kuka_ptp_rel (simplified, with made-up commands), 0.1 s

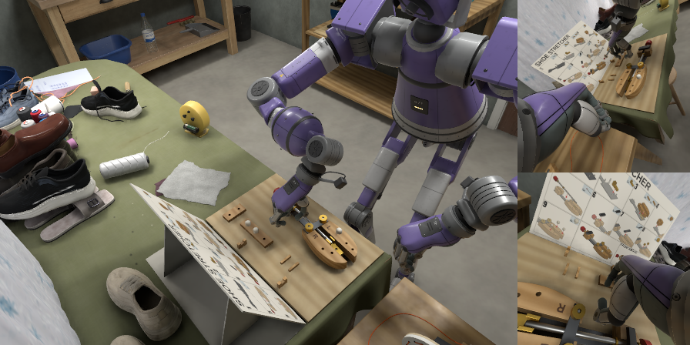R joints 89 33 -79 112 27 -99 97, 514 -96 805, 0 1 -100, 91 -42 -1, 14, tips 17 26 106, 17 68 108, 6 43 74, -10 40 66. L joints 69 66 -43 118 77 -61 -7, 469 203 870, 0 0 -100, -64 77 0, 0, tips 15 -42 124, 22 -51 126, 4 -50 125, -12 -51 122. Torso joints 374. Base. Camera 1008 325 1595, -50 -53 -68, -67 74 -8

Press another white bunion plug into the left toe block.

R: PTP_REL {A1 -0.09, A2 1.15, A3 1.29, A4 -2.12, A5 0.43, A6 0.68, A7 -0.10}
R: GRIP(14.2)
